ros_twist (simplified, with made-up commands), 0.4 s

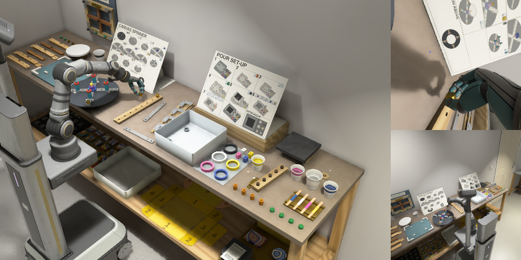R 552 -24 902, 0 -45 -89, 100 1 0, 13, tips 13 27 104, 20 53 105, 5 53 106. Base. Camera -814 -1631 2248, 60 52 -61, 66 -75 -1

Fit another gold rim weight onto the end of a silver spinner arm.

twist: {linear: {x: -0.026, y: 0.053, z: 0.037}, angular: {x: 0.67, y: 0.05, z: 0.16}}
gripper: {position: 0.000}
thumb: {thumb_x: 0.000, thumb_y: 0.009, thumb_z: -0.005}
index: {index_x: 0.001, index_y: -0.005, index_z: -0.001}
middle: {middle_x: 0.001, middle_y: -0.005, middle_z: -0.004}
cmd_vel: {linear: {x: 0.000, y: 0.000}, angular: {z: 0.000}}
